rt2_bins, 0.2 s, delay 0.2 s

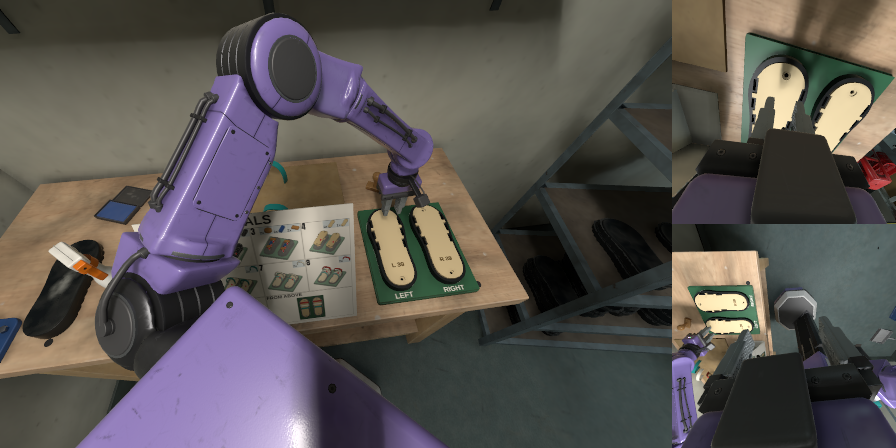R 420 -261 449, 0 1 -100, -62 -78 0, 94. L 554 153 102, 1 0 -100, 71 -70 0, 27. Base. Head 34 55. Camera 110 39 649, 47 32 -82, 56 -83 0

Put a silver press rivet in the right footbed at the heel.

0 128 128 128 128 128 128 0 116 163 132 128 128 133 181 128 128 128 128 128
